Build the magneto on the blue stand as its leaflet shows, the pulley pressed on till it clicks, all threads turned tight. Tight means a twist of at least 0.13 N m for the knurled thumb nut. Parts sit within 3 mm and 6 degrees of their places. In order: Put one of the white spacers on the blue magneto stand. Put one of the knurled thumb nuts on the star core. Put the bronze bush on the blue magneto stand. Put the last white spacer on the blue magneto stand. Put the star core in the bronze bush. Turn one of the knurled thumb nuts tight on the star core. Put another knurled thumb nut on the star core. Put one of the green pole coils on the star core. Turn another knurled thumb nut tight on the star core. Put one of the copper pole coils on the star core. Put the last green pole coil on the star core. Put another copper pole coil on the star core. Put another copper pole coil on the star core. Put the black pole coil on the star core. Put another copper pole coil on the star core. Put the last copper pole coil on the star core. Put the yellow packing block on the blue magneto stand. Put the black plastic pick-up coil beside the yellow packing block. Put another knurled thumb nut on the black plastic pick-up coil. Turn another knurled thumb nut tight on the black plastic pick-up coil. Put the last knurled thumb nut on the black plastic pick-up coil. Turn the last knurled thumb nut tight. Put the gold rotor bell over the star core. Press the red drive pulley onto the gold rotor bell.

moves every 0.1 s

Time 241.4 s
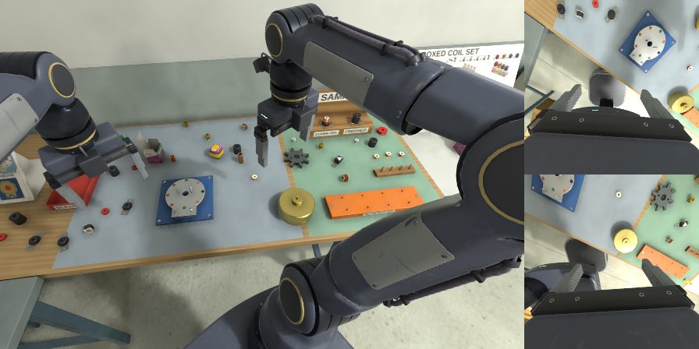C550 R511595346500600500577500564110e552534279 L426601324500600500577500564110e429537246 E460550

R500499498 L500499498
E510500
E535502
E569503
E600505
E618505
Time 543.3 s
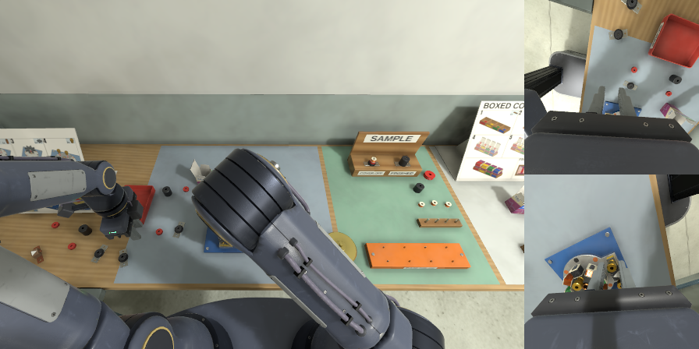C552 R479685330500600500466500406024e494561288 L417653321500600500483500599024e420536270 E500552

R501499499500496500500
R501498499500477500500
R501497499500455500500
R501498499501444500500
R501499499501442500500
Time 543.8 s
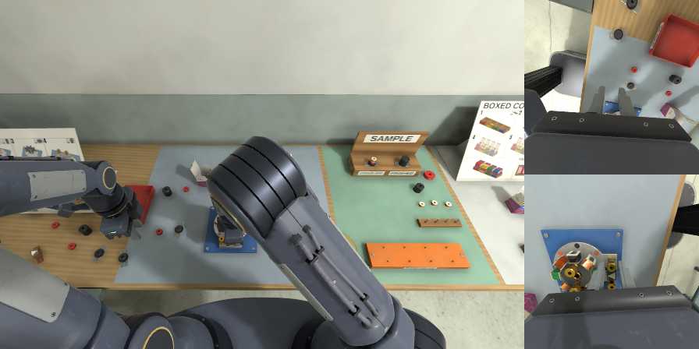C552 R479684330500600500518500402024e498559292 L417653321500600500483500599024e420536270 E500552

R501499499500442500500
R501499499499443500500
R501499499500442500500
R501499499500442500500
R501499499500442500500
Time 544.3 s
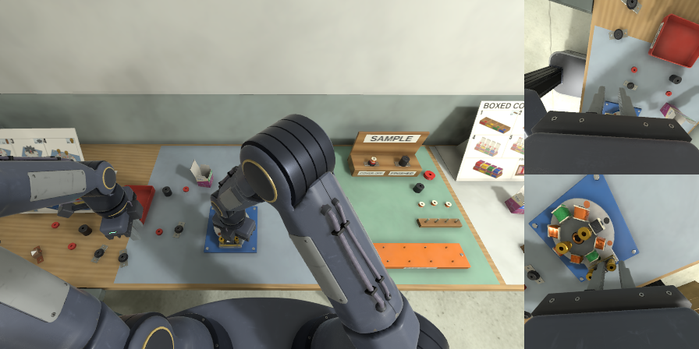C552 R479684329500600500594500467024e507558301 L417653321500600500483500599024e420536270 E500552

R501500499500442500500e522503520
R501500499500442500500
R501500500500442500500
R500499500500443500500
R501499499500443500500
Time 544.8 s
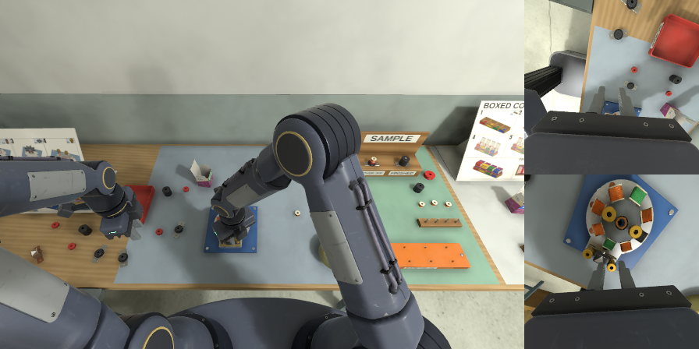C552 R479684330500600500575500566024e518560310 L417653321500600500483500599024e420536270 E500552

R501499499500443500500
R501500499500442500500
R501500499500442500500
R501500499500441500500
R501499499500441500500
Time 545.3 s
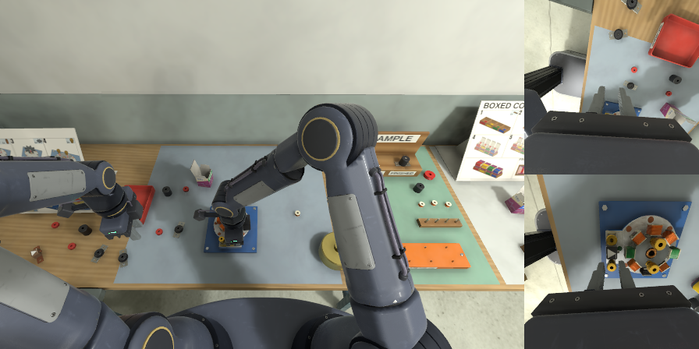C552 R479684330500600500491500600024e527564318 L417653321500600500483500599024e420536269 E500552

R501499499500443500500
R501500499500443500500
R501500499500442500500
R501500499500442500500
R500499499500443500500
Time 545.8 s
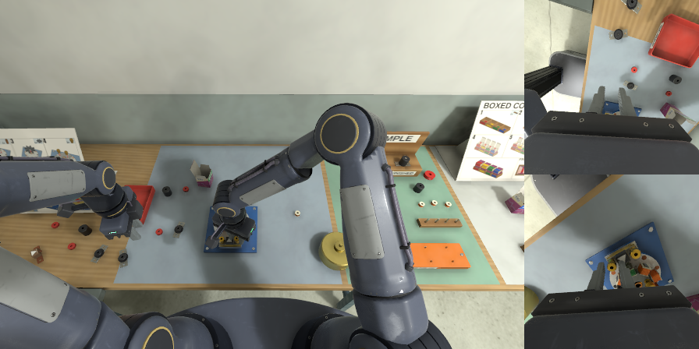C552 R479684329500600500410500543024e535571324 L417653321500600500483500599024e420536269 E500552

R500500499500442501500
R501500499500442501500
R502499499500443500500
R501499499500443500500
R500500499500442500500
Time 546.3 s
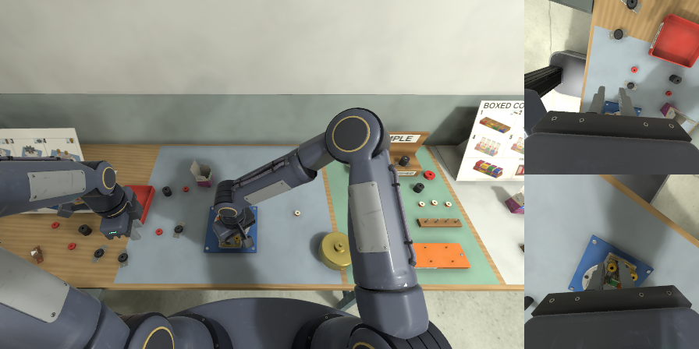C552 R479684329500600500424500435024e541577329 L417653321500600500483500599024e420536269 E500552

R500500499500446501484
R501499499500465501500
hold
hold
hold
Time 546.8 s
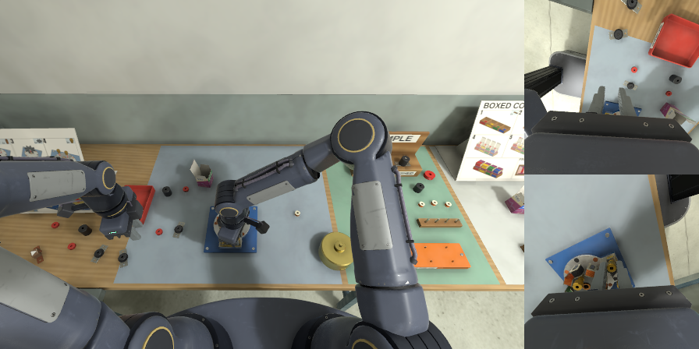C552 R479684329500600500467500406017e544580330 L417653321500600500483500599024e420536269 E500552

hold
R500500499500504500500
R500500499500524500500e497498499
R500500499500545500500
R500500499500556500500
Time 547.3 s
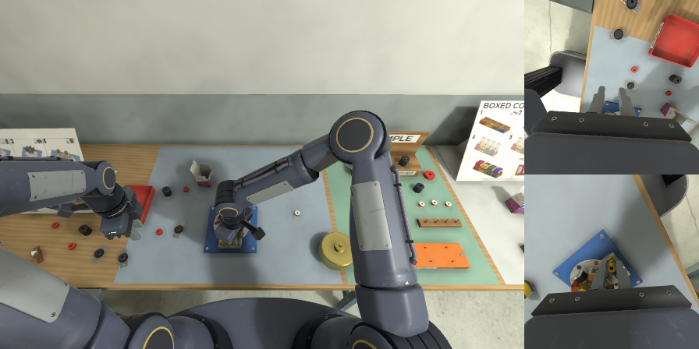C552 R479684329500600500446500416016e542579329 L417653321500600500483500599024e419536270 E500552

R500500499500559500500
R500500500500560500500
R501499500500559500500
R501499500500559500500e489489492
R501499500500560499500
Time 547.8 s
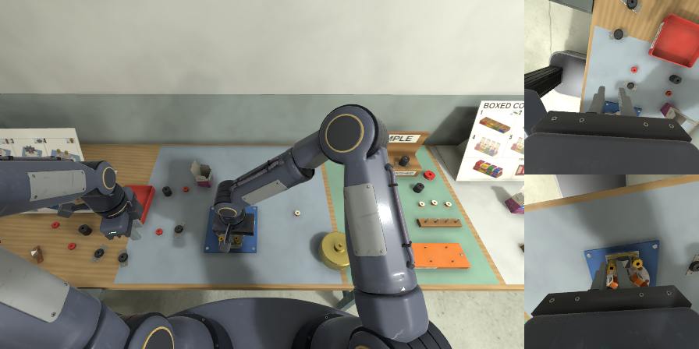C552 R479684329499600500400499506016e537572325 L417653321500600500483500599024e420536270 E500552

R501499500500560499500
R501499500501559500500
R502499500501559500500
R502499500500560499500
R502499499500559499500
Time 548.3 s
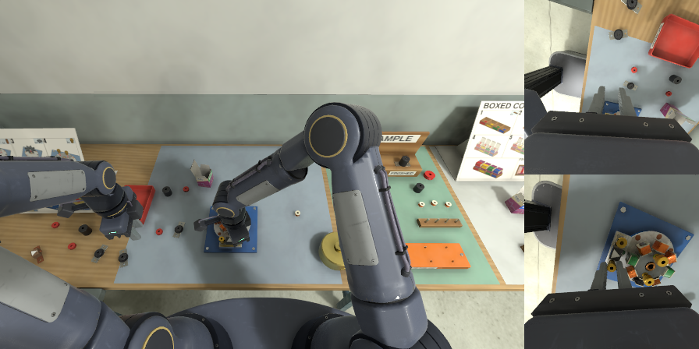C552 R479684330499600500467500594016e529565319 L417653321500600500483500599024e420536270 E500552

R502499499500560499500
R502499499500559500500
R502499499500560500500
R502499499500560500500
R502499498500560500500
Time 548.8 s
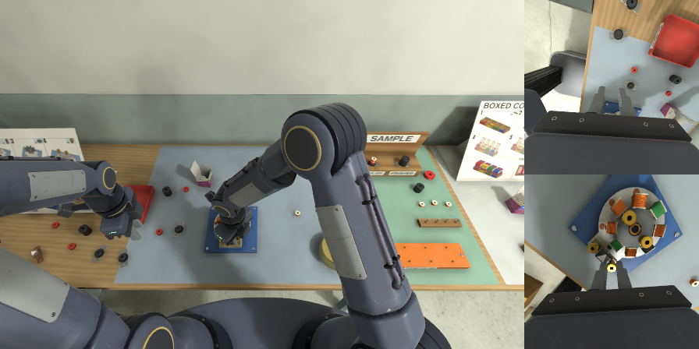C552 R479684330499600500569500573016e519560311 L417653321500600500483500599024e420536270 E500552

R502499498500559500500
R502499498499560500500
R501499498499559500500
R501499498499558500500
R501499498500559500500
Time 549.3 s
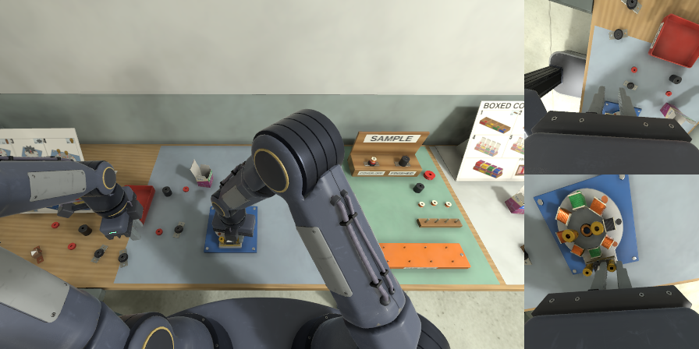C552 R479684330500600500597500474016e509558302 L417653321500600500483500599024e420536269 E500552

R501499498500559500500e483500485
R501499498500560500500
R500499498500560500500
R500499498500558500500
R500499498500559500500
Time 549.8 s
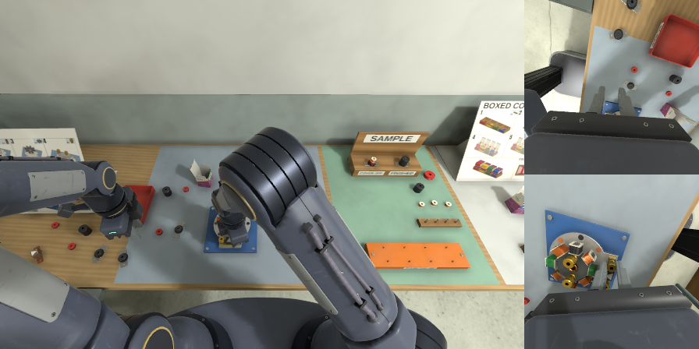C552 R480684330500600500524500403016e500559294 L417653321500600500483500599024e420536270 E500552

R500499499500560500500
R500499499500559500500
R500499499500559500500
R500498499500554500500
R500498500500536500500
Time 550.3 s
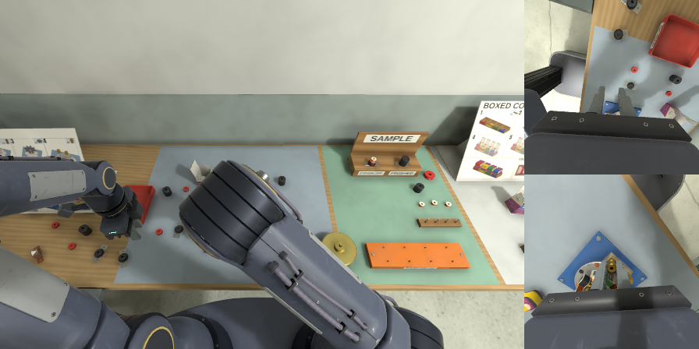C552 R480684329500600500428500431016e490562284 L417653321500600500483500599024e420536270 E500552

hold
R500498500501502500500
hold
hold
R500498500500499500510
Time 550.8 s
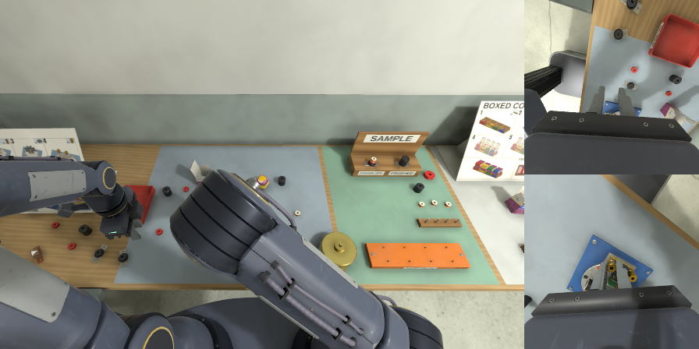C552 R480684329500600500419500442016e488563283 L417653321500600500483500599024e420536270 E500552

R500498500500499500508
hold
hold
R502500499500495501500
R502499499500476501500
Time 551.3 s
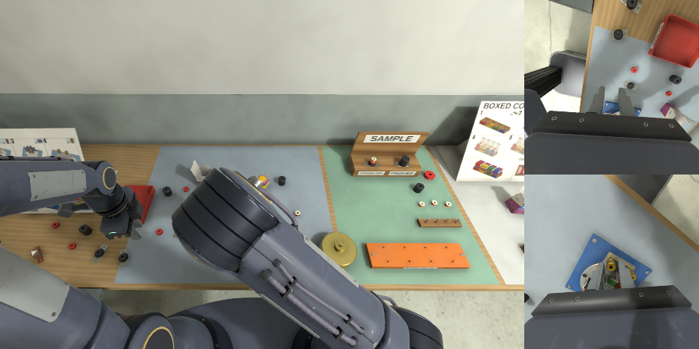C552 R479684330500600500422499437024e489563283 L417653321500600500483500599024e420536270 E500552

R501498499501455500500
R501499499501444500500
R501499499500442500500
R501499499500442500500e521494521
R500499500500442500500
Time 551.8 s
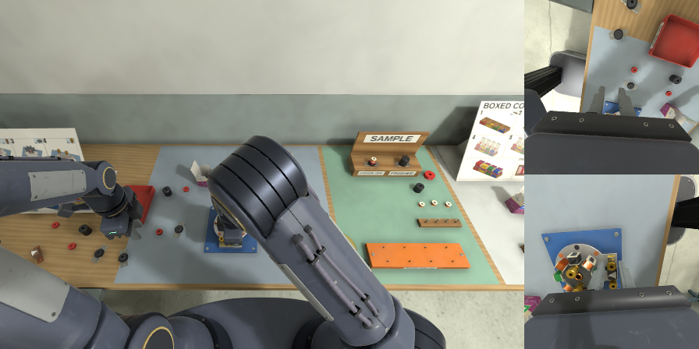C552 R479684330500600500502500400024e498559292 L417653321500600500483500599024e420536270 E500552

R501500499500443500500
R501499499500442500500
R501499499500442500500
R501499499500442500500
R501500499500443500500
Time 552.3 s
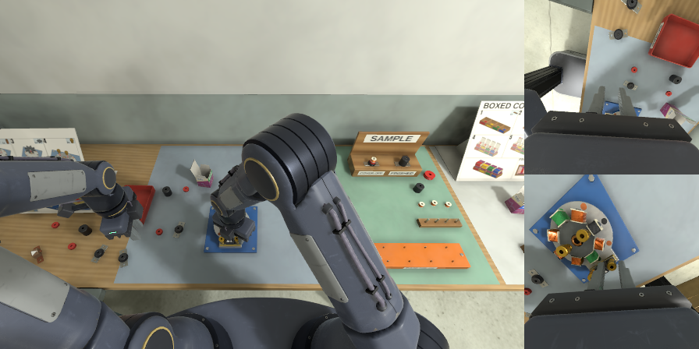C552 R479684330500600500592500461024e507558300 L417653321500600500483500599024e420536270 E500552

R501500499500443500500
R501499499500443500500
R501499499500441500500
R501499499500443500500
R501500499500443500500
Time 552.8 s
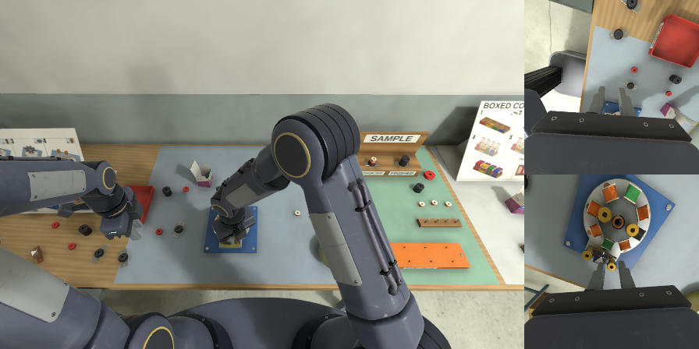C552 R479684330500600500580500560024e516559309 L417653321500600500483500599024e420536270 E500552

R501500499500443500500
R501500499500442500500
R501499499500443500500
R501499499500442500500
R501499499500443500500
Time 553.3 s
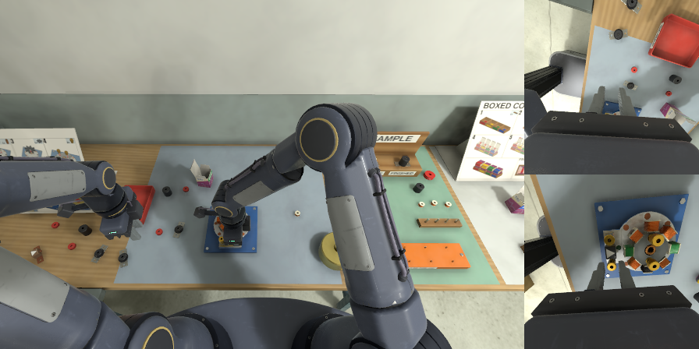C552 R479684330500600500489500599024e526563316 L417653321500600500483500599024e420536270 E500552

R501500499500442500500
R500500500500442500500
R500499499500441500500
R501499499500442500500
R501500499500443500500
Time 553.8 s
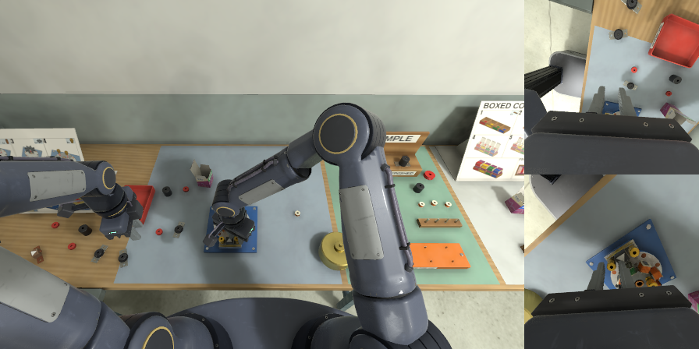C552 R479684330501600500408501540024e534569323 L417653321500600500483500599024e420536270 E500552

R501500499500442501500
R501499499500441501500e516516511
R501499499500442500500
R501500499500447500484
R501500499500465500500
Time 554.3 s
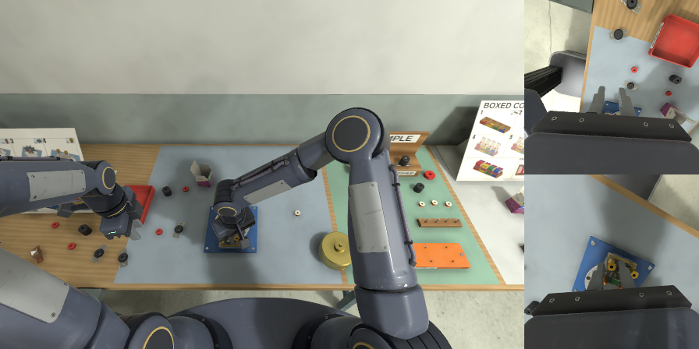C552 R479684330500600500417500445024e541576328 L417653321500600500483500599024e420536269 E500552

R501500499500486500500
hold
hold
hold
R501499499500504501500
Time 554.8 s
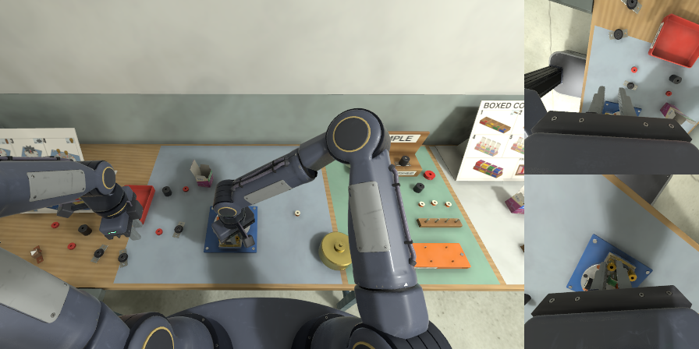C552 R479684330500600500419500441016e541577329 L417653321500600500483500599024e420536269 E500552

R501499499500524501500
R501499499500546500500
R501499499500557500500
R501499499500558500500
R501499499500558500500e488489492
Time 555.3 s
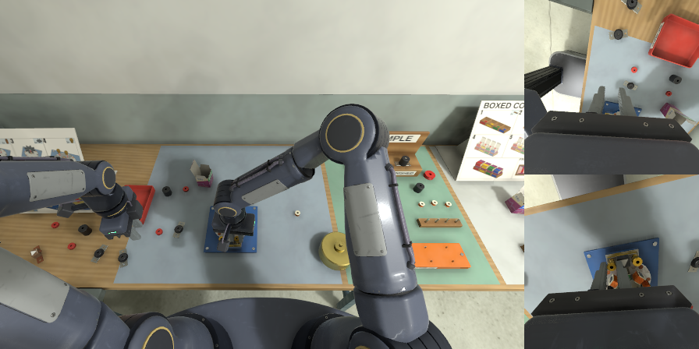C552 R479684330499600500402500522016e537572325 L417653321500600500483500599024e420536269 E500552

R501499499500560500500
R501499499500559499500
R501499499500559499500
R501499499500559500500
R501499499500559500500
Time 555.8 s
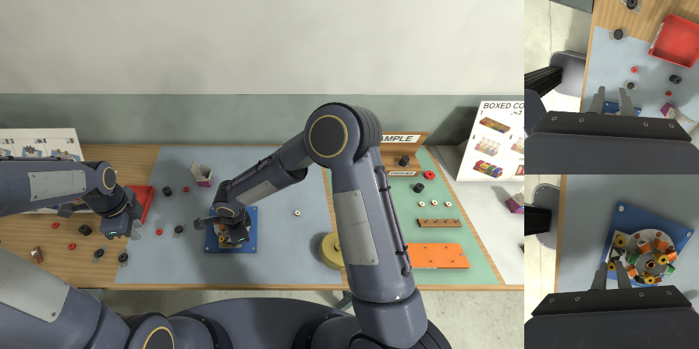C552 R479684330500600500471500596016e530566320 L417653321500600500483500599024e420536270 E500552

R501499499500560500500
R501499499500560500500
R501499499500558500500
R501499499500558500500
R501498499500558500500
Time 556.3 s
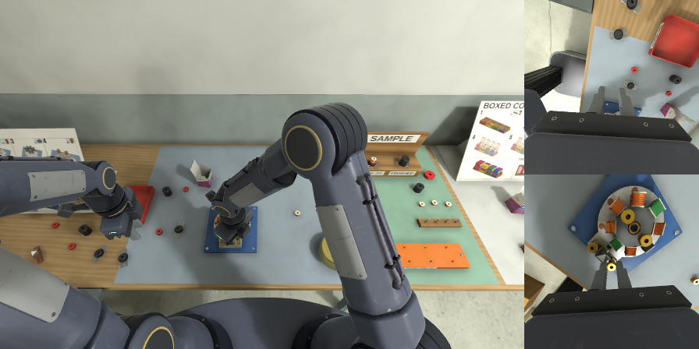C552 R479684330500600500562500579016e520560312 L417653321500600500483500599024e420536270 E500552

R501498499500559500500
R501498499500558500500
R501498499500558500500
R501498499500559500500
R501498499500559500500
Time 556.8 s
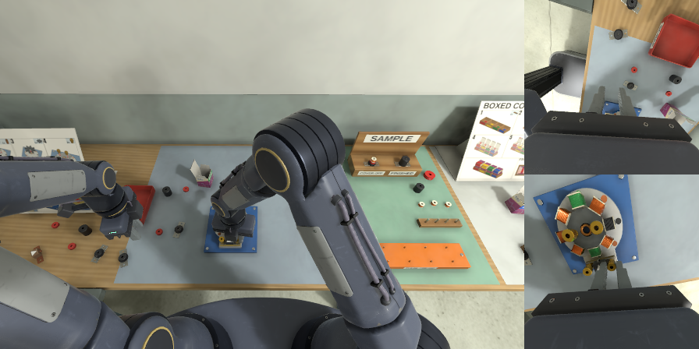C552 R479684330500600500596500473016e510558303 L417653321500600500483500599024e420536270 E500552

R501498499500559500500
R501498499500558500500e485500486
R501498499500559500500
R501498499500559500500
R501498499500558500500
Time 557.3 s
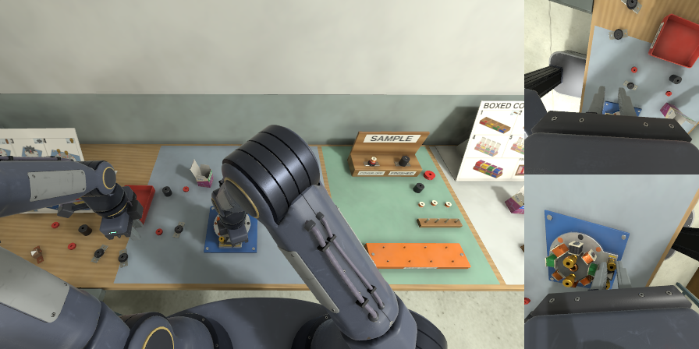C552 R479684330500600500533500406016e501558295 L417653321500600500483500599024e420536269 E500552

R501498499500558500500
R501498499500558500500
R501498499500558499500
R501498499500559499500
R501498499500555500500 L501499499
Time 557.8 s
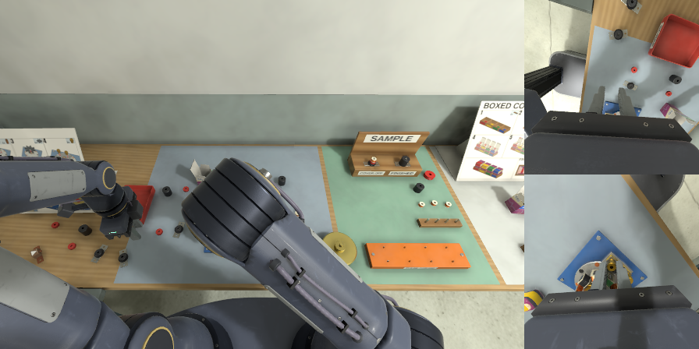C552 R480684330500600500426500432016e491562286 L417653321500600500483500599024e420536269 E500552

R501498499500535500500
hold
hold
R501498499501500500500
hold
